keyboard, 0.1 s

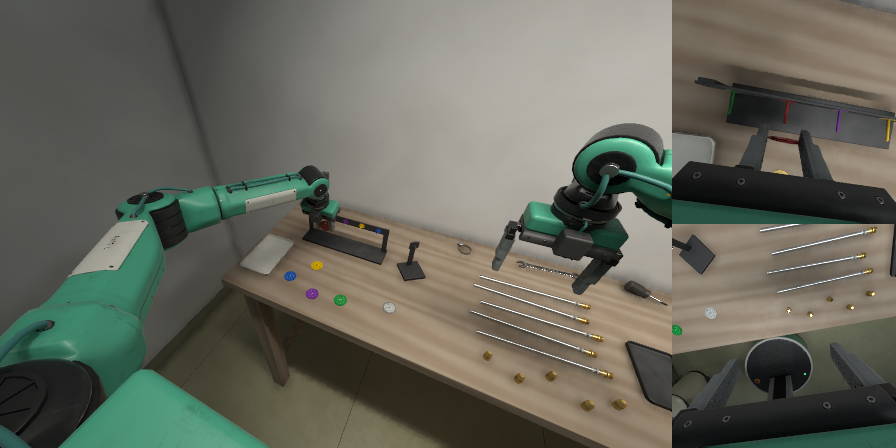R 341 347 304, 0 100 0, 91 0 -42, 110. L -35 555 696, 14 95 29, 91 0 -42, 37. Camera 650, 0 62 79, 100 0 0

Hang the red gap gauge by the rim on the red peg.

L> a1 w1 x9
